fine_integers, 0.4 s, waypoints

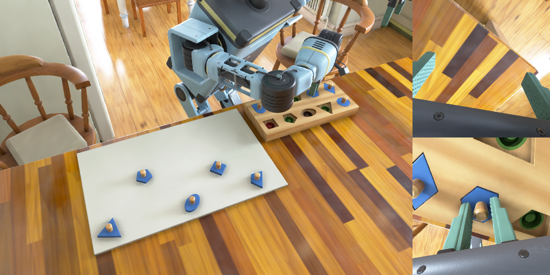R 388 50 54, 0 0 -100, 16 -99 0, 24. L 463 401 245, 0 0 -100, 0 100 0, 110. Base. Camera 748 -935 853, -46 49 -74, 73 68 0
38788,4966,5378,-31296,-2469,30,2372,46301,40062,24460,12,31373,25,11000,0,0,0

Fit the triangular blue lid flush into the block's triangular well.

38778,4979,6004,-31295,-2473,29,2821,46317,40051,24463,12,31375,27,11000,-13,13,-1
